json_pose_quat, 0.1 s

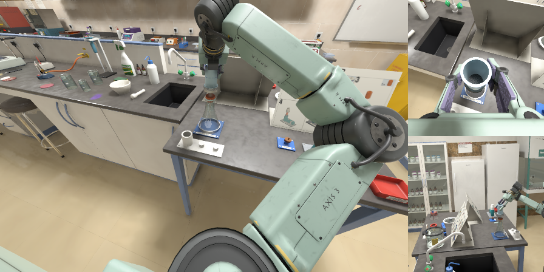R 768 164 275, 69 21 -69, 29 -96 1, 44. Base. Camera 235 25 447, 70 22 -68, 30 -95 0
{"arm": {"position": [0.768, 0.164, 0.275], "rotation": [0.055, -0.909, -0.136, -0.391], "gripper": 0.044}, "base": [0.000, 0.000, 0.000]}

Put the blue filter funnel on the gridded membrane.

{"arm": {"position": [0.768, 0.165, 0.275], "gripper": 0.064}}
